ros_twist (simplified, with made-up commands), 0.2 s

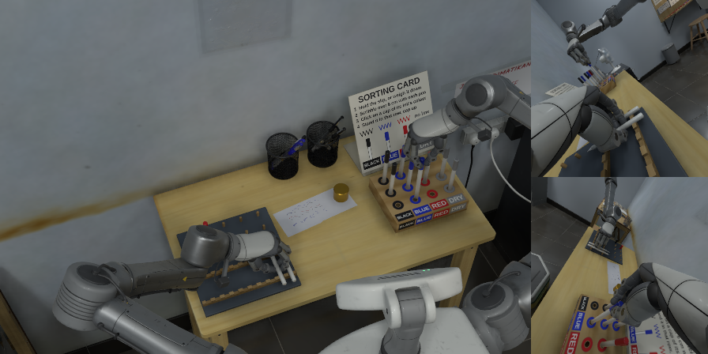R 550 -334 191, 0 0 -100, 34 94 0, 2, tips 17 41 134, 26 58 135, 6 59 135, -11 46 60. L 503 62 25, 0 -31 -95, 1 95 -31, 7, tips 17 -42 133, 26 -65 134, 7 -64 135, -11 -45 62. Base. Camera -451 394 1602, 60 -20 -77, -35 -94 -3

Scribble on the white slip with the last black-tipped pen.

right_twist: {linear: {x: 0.001, y: -0.001, z: -0.010}, angular: {x: 0.00, y: 0.00, z: 0.00}}
right_gripper: {position: 0.000}
right_thumb: {thumb_x: -0.005, thumb_y: -0.001, thumb_z: 0.000}
right_index: {index_x: 0.000, index_y: 0.000, index_z: 0.000}
right_middle: {middle_x: 0.000, middle_y: 0.000, middle_z: 0.000}
right_ring: {ring_x: 0.000, ring_y: 0.000, ring_z: 0.000}
left_twist: {linear: {x: 0.000, y: 0.000, z: 0.000}, angular: {x: 0.00, y: 0.00, z: 0.00}}
left_gripper: {position: 0.006}
left_thumb: {thumb_x: 0.000, thumb_y: 0.013, thumb_z: 0.003}
left_index: {index_x: 0.000, index_y: 0.000, index_z: 0.000}
left_middle: {middle_x: 0.000, middle_y: -0.005, middle_z: 0.000}
left_ring: {ring_x: 0.000, ring_y: 0.000, ring_z: 0.000}
cmd_vel: {linear: {x: 0.000, y: 0.000}, angular: {z: 0.00}}
